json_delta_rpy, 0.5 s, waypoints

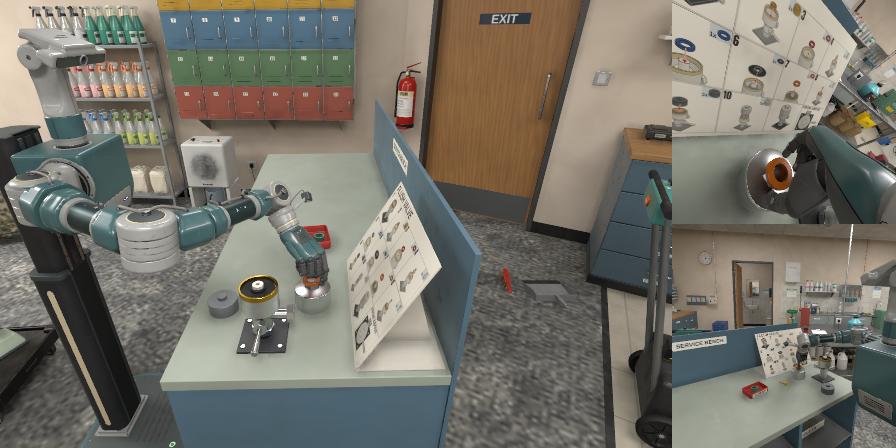R 632 -117 84, 1 0 -100, 77 -64 1, 34, tips 15 13 125, 15 81 125, 6 44 74, -10 40 66, -22 39 60. Base. Camera 699 -909 648, 0 89 -46, 100 0 -1

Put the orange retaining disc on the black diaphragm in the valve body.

{"arm": {"position": {"x": -0.1, "y": -0.1, "z": -0.3}, "rotation": {"roll": 0.1, "pitch": -0.3, "yaw": 0.1}, "grip": 0.25, "thumb": {"thumb_x": 0.1, "thumb_y": 7.3, "thumb_z": 0.0}, "index": {"index_x": 0.0, "index_y": -7.6, "index_z": 0.0}, "middle": {"middle_x": 0.0, "middle_y": 0.0, "middle_z": 0.5}, "ring": {"ring_x": 0.6, "ring_y": -0.7, "ring_z": -1.0}, "little": {"little_x": 0.4, "little_y": 0.0, "little_z": -0.6}}, "base": {"forward": 0.1, "left": -0.6, "turn_left": 0.0}}
